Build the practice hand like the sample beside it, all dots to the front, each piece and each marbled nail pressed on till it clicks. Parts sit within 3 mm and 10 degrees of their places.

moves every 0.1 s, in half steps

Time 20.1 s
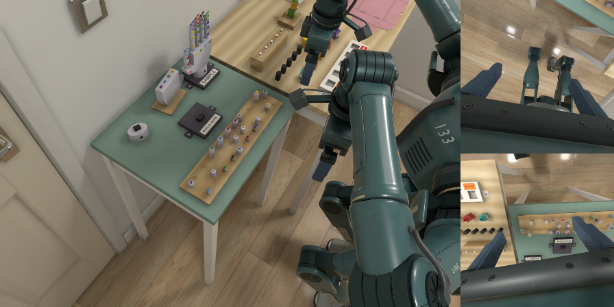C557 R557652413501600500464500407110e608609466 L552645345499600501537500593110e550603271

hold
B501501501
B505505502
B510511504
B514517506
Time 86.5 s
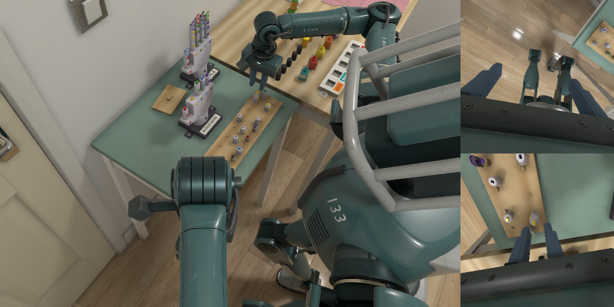C557 R530703442500600500414500551023e604646450 L495645298499600501524500597110e502603225

R502560489
R502556497
R500540500
R500522500
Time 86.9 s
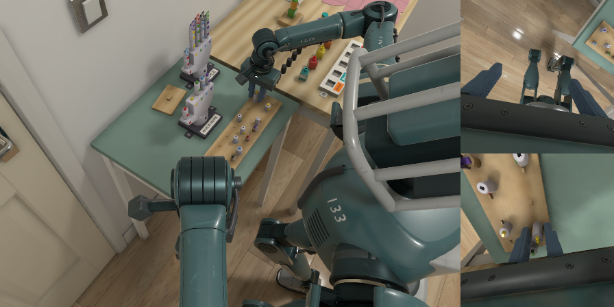C557 R530714440500600500414500551023e603645450 L495645298499600500524500597110e502603225

hold
R500502500
R500500500500500500477
hold
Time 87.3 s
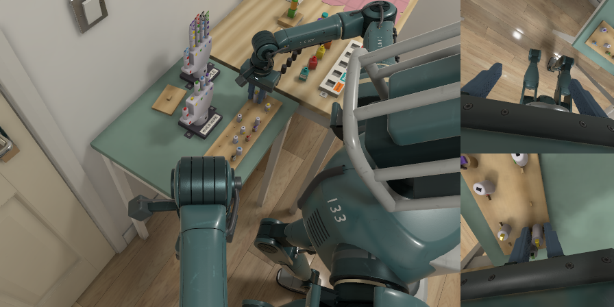C557 R530715440500600500414500552022e603645450 L495645298499600500524500597110e502603225

hold
hold
R500498500
R500484500
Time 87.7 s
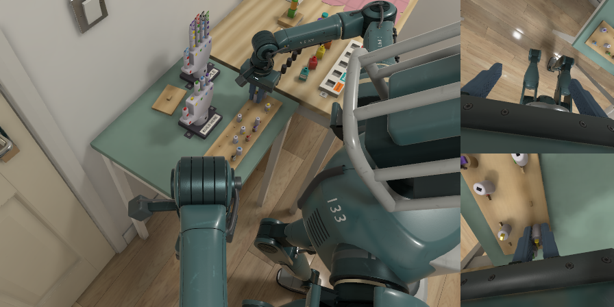C557 R530715440500600500414500552015e603645450 L495645298499600501524500597110e502603224

R498464499
R493438496
R486416492
R473402484
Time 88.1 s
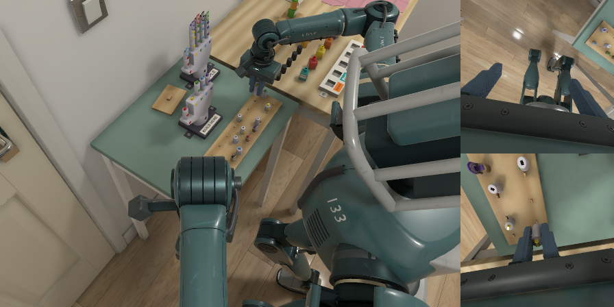C557 R529704439500600500414500551015e603645450 L495645298499600500524500597110e502603224

R459398475
R444404469500502500500e431468510
R434412463e419456507
R424422455e406446502
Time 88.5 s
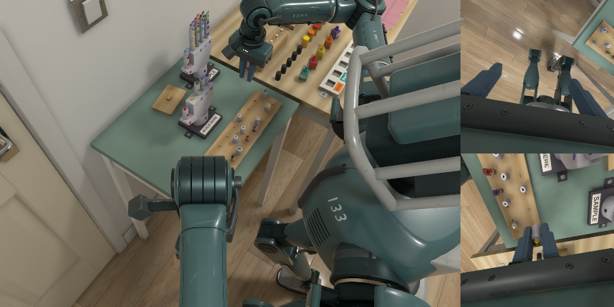C557 R518683433500600500415500552015e590639453 L495645298499600500524500597110e502602224

R419432449e401446494
R412442448500502500500e399448486
R409448446e399448477
R406458444e402450469
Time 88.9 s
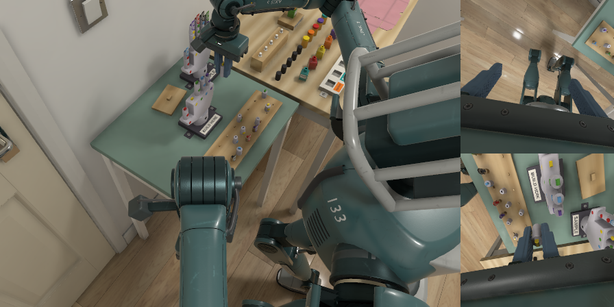C557 R501671423501600500415500553015e569628450 L495645298499600500524500597110e502603225

R407470445499500502500
R421496453
R440524464
R467544480
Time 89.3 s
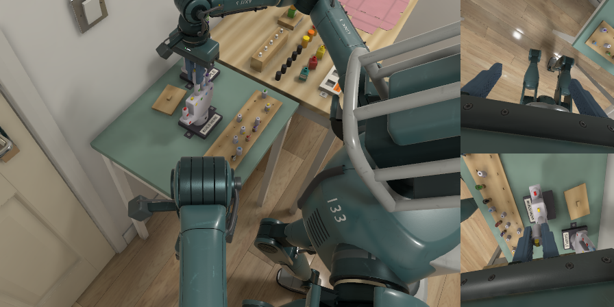C557 R485669413500600500415500553015e552622443 L495645298499600500524500597110e502603225

R488550493
R500532500
R502512501
hold
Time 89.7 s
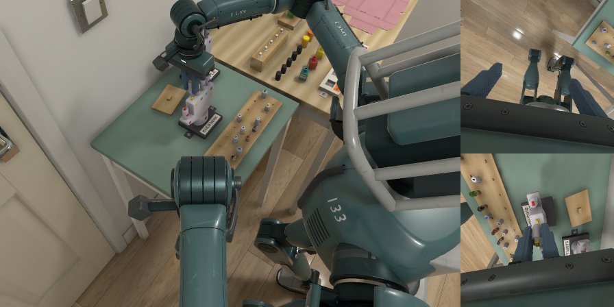C557 R483675412500600500415500553015e551625443 L495645298499600500524500597110e502603224

hold
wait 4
R502512501
R500522500
R500528500
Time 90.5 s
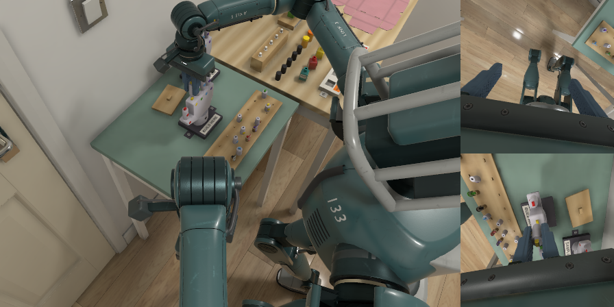C557 R483678412500600500415500553015e551626443 L495645298499600501524500597110e502603224

R500526500
R500520500
R500514500
R500512500
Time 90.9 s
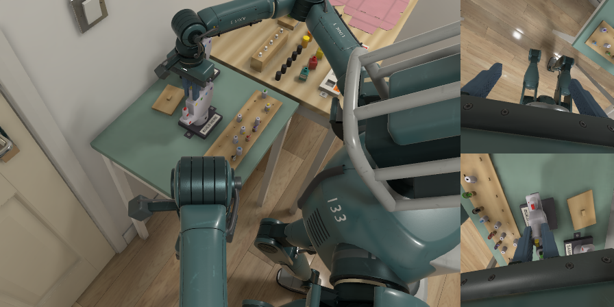C557 R483682412500600500415500553015e551627444 L495645298499600501524500597110e502603224

R500514500
R500516500
R500522500
R502528501
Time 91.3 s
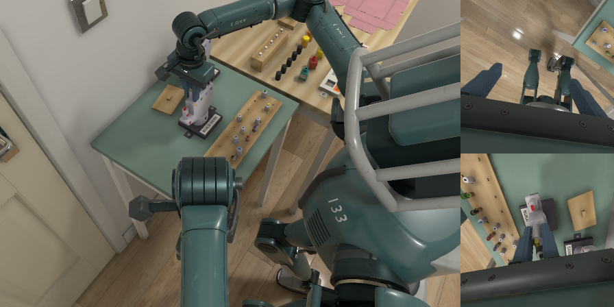C557 R483683412499600500415499553015e550628444 L495645298499600501524500597110e502603224

R502534501
R502534501
R502532501
R502524501
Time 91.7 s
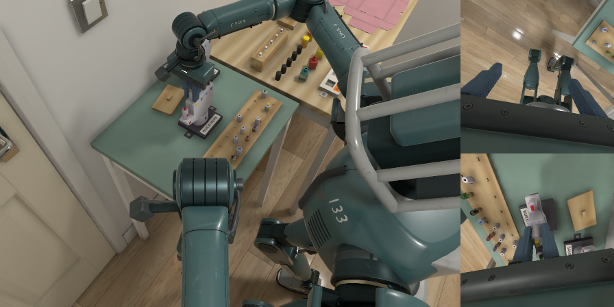C557 R483683412499600500415499553015e550628444 L495645298499600501524500597110e502603224

R502512501
R502502501
R502494501
hold
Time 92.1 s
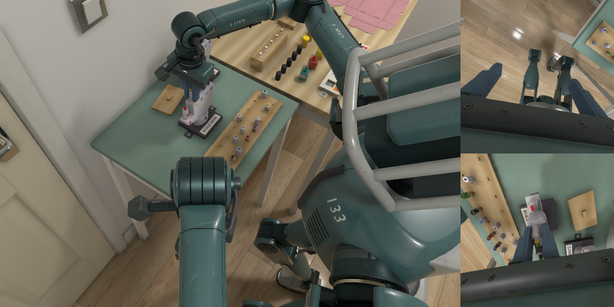C557 R483683412500600500415500553015e550628444 L495645298499600500524500597110e502603224

R500494500
hold
hold
R500494500500500500510
R500494500500500500508
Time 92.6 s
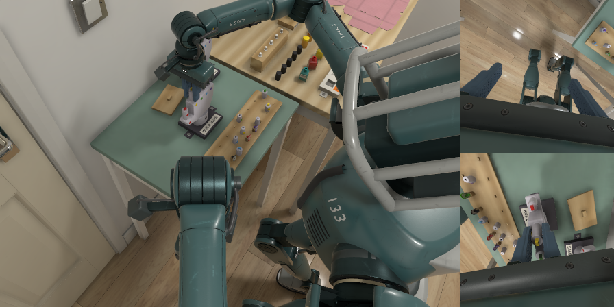C557 R483683412500600500415500553022e550628444 L495645298499600500524500597110e502603224

hold
hold
R500498500
R500486500
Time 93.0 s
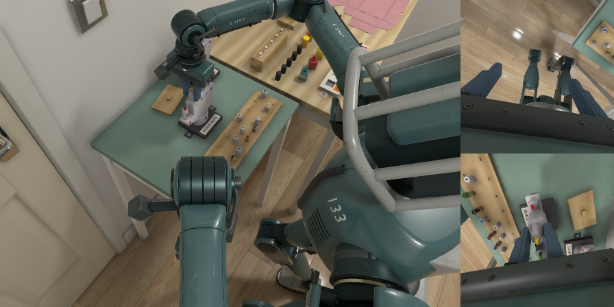C557 R483682412500600500415500553023e550628444 L495645298499600500524500597110e502603225

R500468500
R500444500500498500500e503474495
R503426499500492500500e504468493
R518430501500482500500e514474499
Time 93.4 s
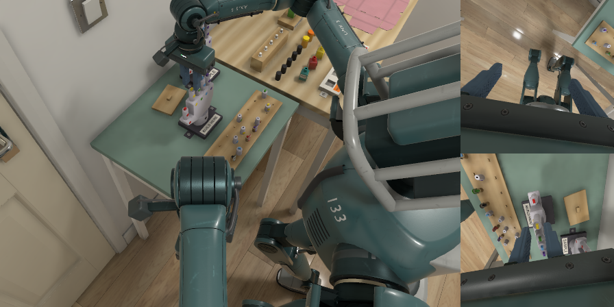C557 R484670412500600500413500549023e551623443 L495645298499600501524500597110e502603224

R537452504500470500500
R562490509500464500500
R580526511500462500500
R589550511501462498500
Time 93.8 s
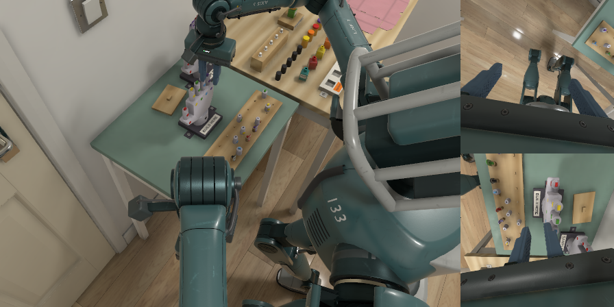C557 R497670414499600500403499526023e561625447 L495645298499600501524500597110e502603224

R589562511501462498500
R587570510498462499500
R584574508498462499500
R583576510501460498500
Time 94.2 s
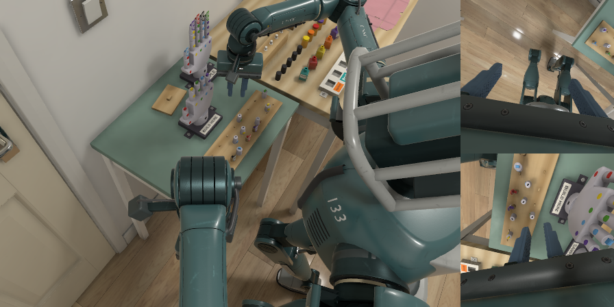C557 R515684416500600500400500498023e578634452 L495645298499600501524500597110e502603224

R580578511501460498500
R575580510501462498500
R566578507500464500500
R544568505500474500500
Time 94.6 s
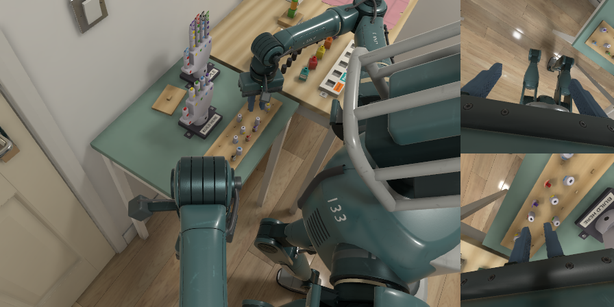C557 R530701417500600500404500472023e594642452 L495645298499600501524500597110e502603224

R524552503500484500500
R508530502
hold
hold
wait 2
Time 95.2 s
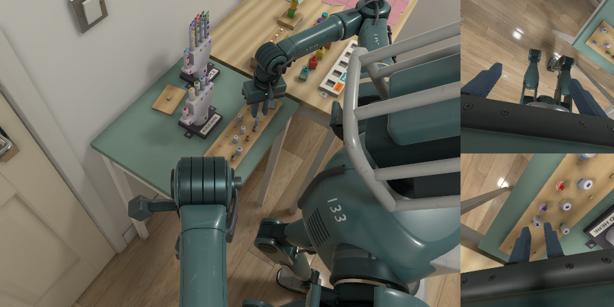C557 R531706418500600500405500467023e598644452 L495645298499600500524500597110e502603224

hold
R498500499
hold
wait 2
R500520500500498500500
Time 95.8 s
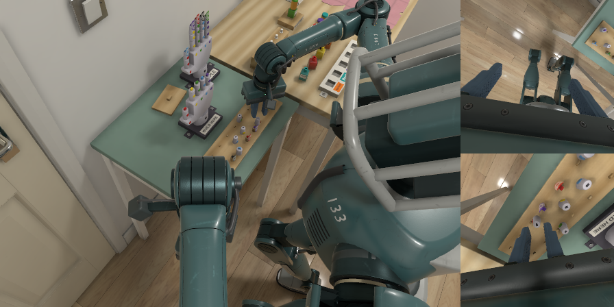C557 R531706418500600500405500468023e597644452 L495645298499600500524500597110e502603224

R501538503500496500500
R501542503500496500500
R500534500
R500524500
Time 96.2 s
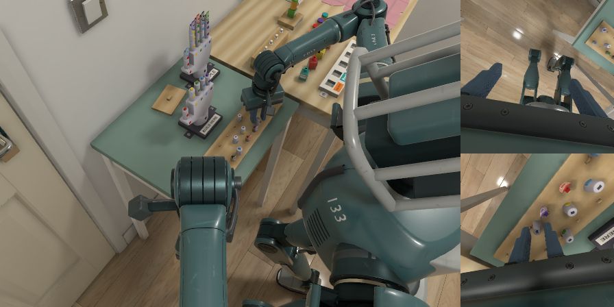C557 R531713418500600500406500466023e596644452 L495645298499600500524500597110e502603224

R500516500
hold
hold
hold
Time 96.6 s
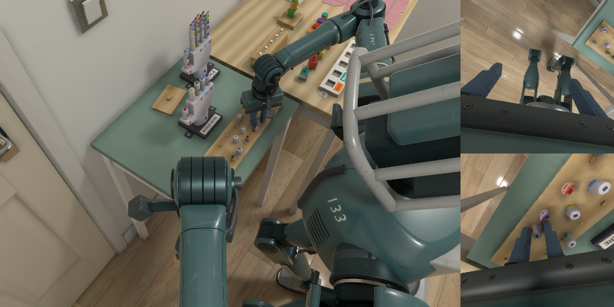C557 R531715418500600500406500466023e596644452 L495645298499600501524500597110e502603224

R500500500500500500477
hold
hold
hold
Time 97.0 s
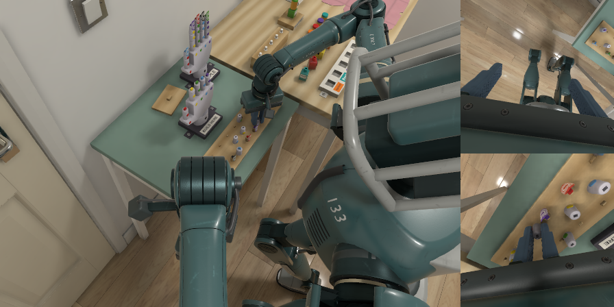C557 R531715418500600500406500466014e596644452 L495645298499600501524500597110e502603224

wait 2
R500490500
R500476500500502500500
R488456497500508500500
R470434491498518499500
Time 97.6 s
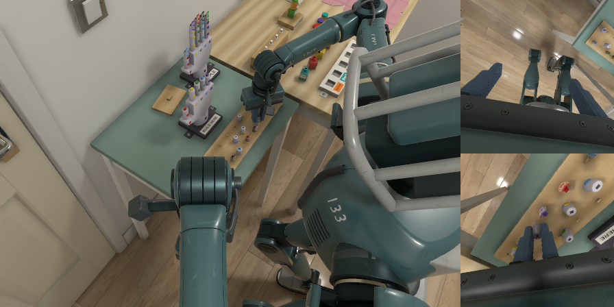C557 R530711418499600500405499468014e596644452 L495645298499600500524500597110e502603224

R449420488498528499500
R433414483500534500500e425462504 Le501500498
R425414481500538500500
R421414481500540500500
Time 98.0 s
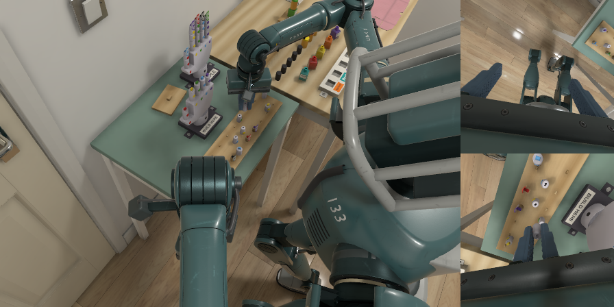C557 R518693415500600500400500490014e582637453 L495645298499600500524500597110e502603224

R419418480500540500500
R419420480500540500500
R417422479500540500500
R415426479499540502500
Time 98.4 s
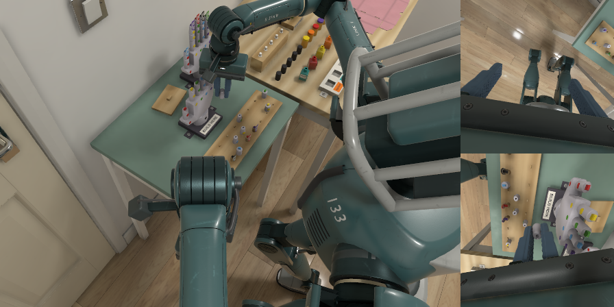C557 R501676411501600500402501519014e564628449 L495645298499600500524500597110e502603225

R410438479501540503500e420454462
R410454479502540501500e423458457
R421486481500534500500
R441528486499526502500
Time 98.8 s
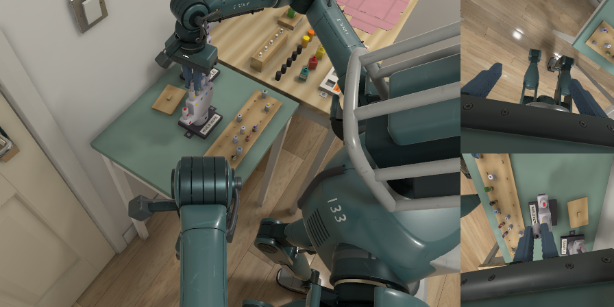C557 R483666406501600500411501546014e548620441 L495645298499600500524500597110e502603225

R466556494499518502500
R487560499
R498544499
R502522501502500501500
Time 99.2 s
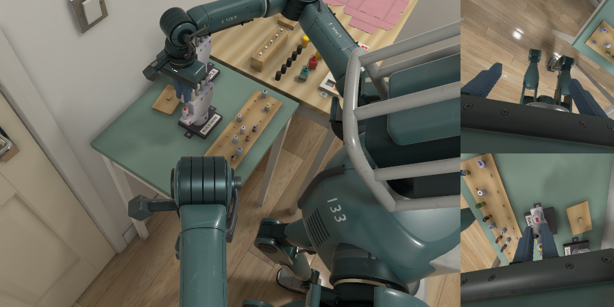C557 R478677405500600499415500553014e545624440 L495645298499600500524500597110e502603224

R500506500
hold
R500500500
R502506501
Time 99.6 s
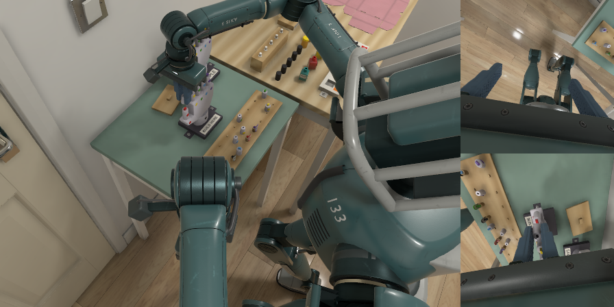C557 R478678405500600500415500553014e545624440 L495645298499600501524500597110e502603224

R502516501
R500524500
R500528500
R500524500
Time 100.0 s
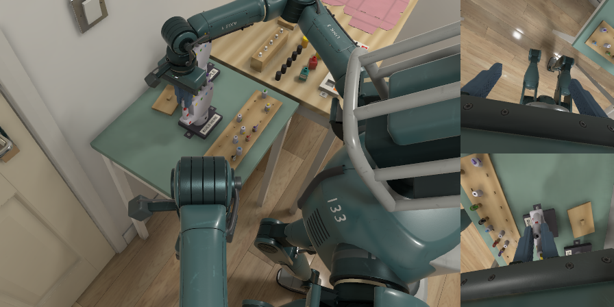C557 R479682405500600500415500553014e544626440 L495645298499600501524500597110e502603224

R500516500
R500512500
R500512500
R500516500
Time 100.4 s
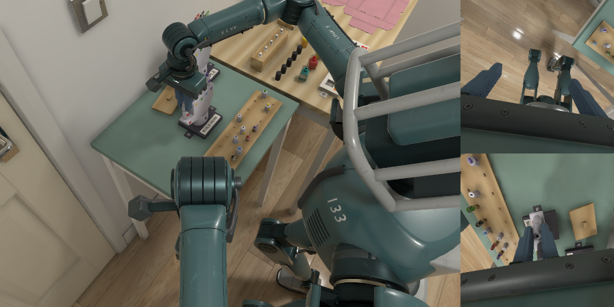C557 R479685405500600500415500553014e544627440 L495645298499600501524500597110e502603224

R500518500
R502524501
R502532501
R502536501
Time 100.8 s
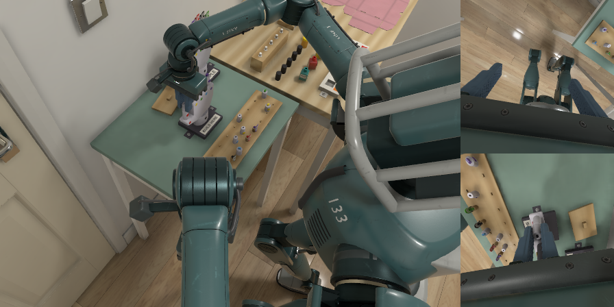C557 R479686405499600500415499553014e544628441 L495645298499600501524500597110e502603224

hold
R502528501
R502518501
R502508501e499492497
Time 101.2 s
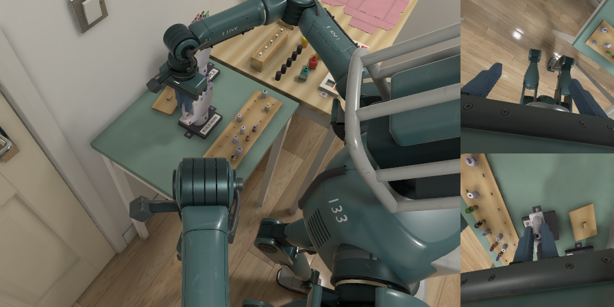C557 R479686405499600500415499553014e544628441 L495645298499600501524500597110e502603224

R500498500e499490497
R500494500
hold
hold
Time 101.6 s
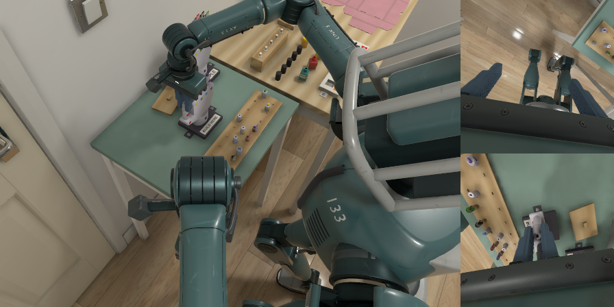C557 R479686405500600500415500553014e544627440 L495645298499600500524500597110e502603224

R500494500500500500510
hold
hold
hold
R500498500
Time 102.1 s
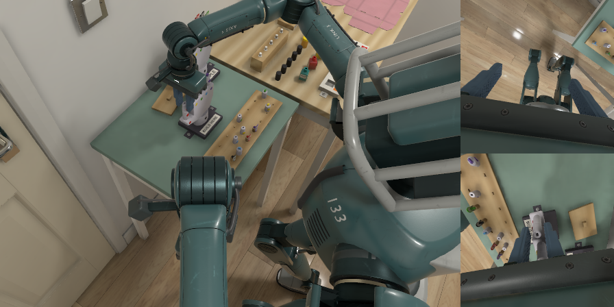C557 R479685405500600500415500553024e544626440 L495645298499600500524500597110e502603224

R500484500
R500468496500498500500
R501456482500492500500
R504454463500488500500
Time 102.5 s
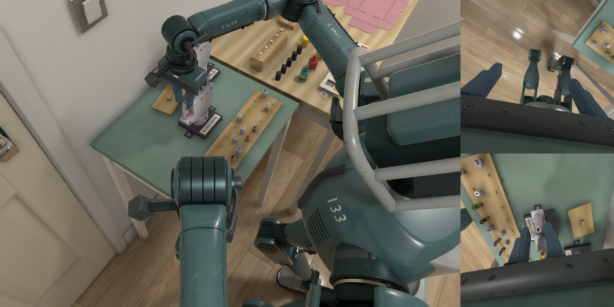C557 R479679404500600500414500551024e544624440 L495645298499600500524500597110e502603224

R508480435500480500500
R513514412500476500500
R514544399500468500500
R513558401498466499500e454510468
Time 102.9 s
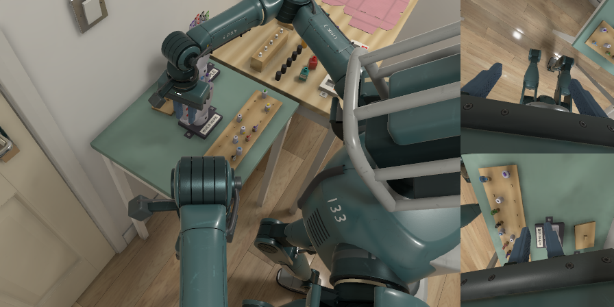C557 R481680388500600500407499535024e538624435 L495645298499600500524500597110e502603224

R514568403498466499500
R513572408500470500500
R513576412500476500500
R511576423498482499500
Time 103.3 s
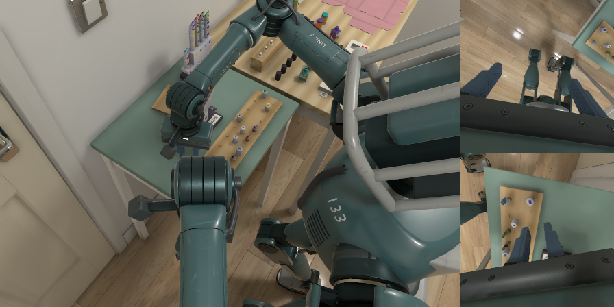C557 R483694369500600501401500515024e528628427 L495645298499600500524500597110e502603225

R509568447497490501500
R505554473499496502500
R502530489
R499510497
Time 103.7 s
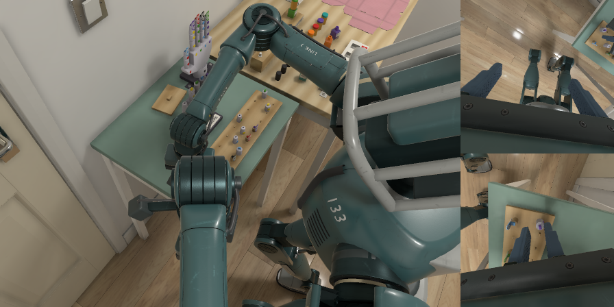C557 R485706361500600500400500510024e523633423 L495645298499600500524500597110e502603224

hold
hold
R498518511
R496534519500502500500
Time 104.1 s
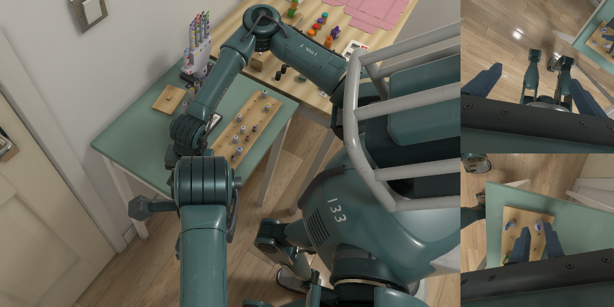C557 R484708362500600500401500510024e523634423 L495645298499600501524500597110e502603224

R498542515
R499538506500502500500
R500528500
R500518500500500500477e496504495
